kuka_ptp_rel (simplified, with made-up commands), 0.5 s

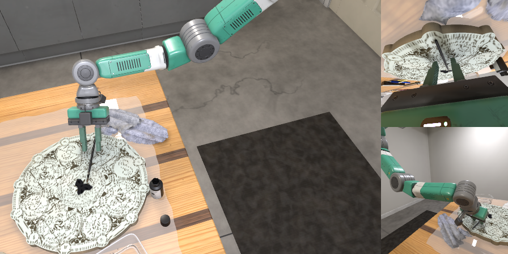R joints 91 43 -10 50 42 -81 -74, 164 -641 42, 59 -13 -80, 21 98 0, 30. Torso joints 247. Base. Camera 814 -501 884, -61 16 -78, 24 97 1

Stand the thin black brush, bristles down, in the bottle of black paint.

PTP_REL {A1 -0.30, A2 0.27, A3 0.07, A4 -1.33, A5 0.07, A6 0.91, A7 -0.53}
